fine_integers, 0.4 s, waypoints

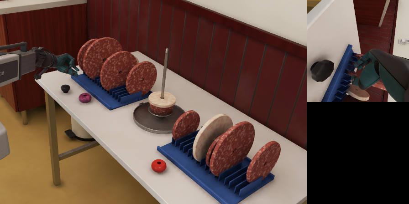R 769 202 79, 51 -66 -55, 77 63 -4, 27, tips 15 27 121, 24 69 123, 7 69 123, -8 32 78, -19 33 70. Base. Camera -418 -869 886, 76 40 -52, 51 -86 7
76863,20180,7925,9214,19977,-5488,2669,1465,2702,12145,2357,6855,12328,655,6887,12261,-843,3160,7819,-1851,3268,7005,0,0,0

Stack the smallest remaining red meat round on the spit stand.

79354,22312,7910,6455,19315,-6831,2715,1474,2697,12146,2360,6905,12342,658,6932,12290,-841,3143,7767,-1832,3293,6996,0,13,1
